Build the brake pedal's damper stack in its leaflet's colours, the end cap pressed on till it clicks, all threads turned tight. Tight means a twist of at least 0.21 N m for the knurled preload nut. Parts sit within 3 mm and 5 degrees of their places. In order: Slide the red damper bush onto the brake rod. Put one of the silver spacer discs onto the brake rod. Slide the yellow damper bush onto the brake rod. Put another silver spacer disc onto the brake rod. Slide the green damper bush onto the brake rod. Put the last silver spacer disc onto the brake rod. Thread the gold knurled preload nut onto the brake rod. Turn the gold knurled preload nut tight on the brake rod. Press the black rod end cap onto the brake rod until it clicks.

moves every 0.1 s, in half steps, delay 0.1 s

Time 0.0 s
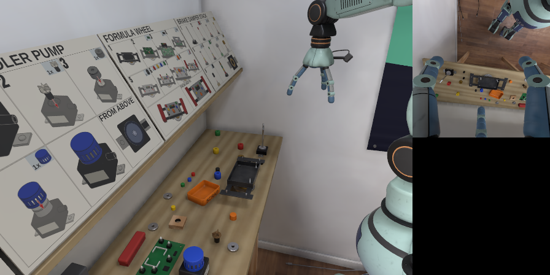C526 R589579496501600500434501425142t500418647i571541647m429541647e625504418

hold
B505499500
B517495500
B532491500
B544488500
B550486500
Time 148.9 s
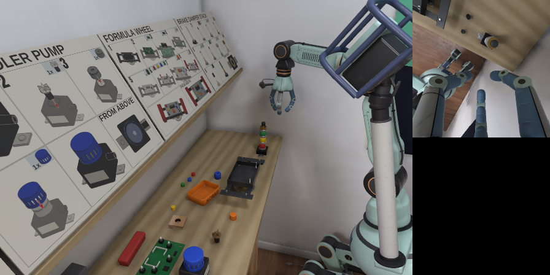C526 R577617559500600500538500592040t500472647i524514646m476514647e639571499

hold
hold
hold
hold
hold
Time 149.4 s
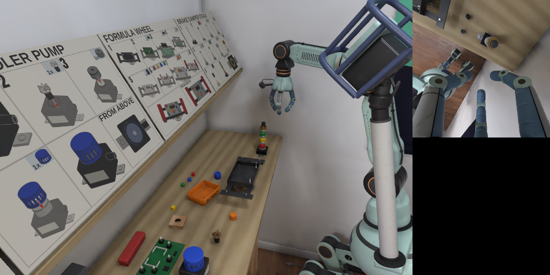C526 R577617559500600500538500592040t500472647i524514646m476514647e638571499

hold
hold
hold
hold
hold
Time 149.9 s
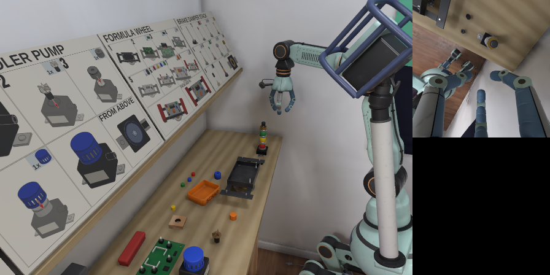C526 R577617559500600500538500592040t500472647i524514646m476514647e638571499

done
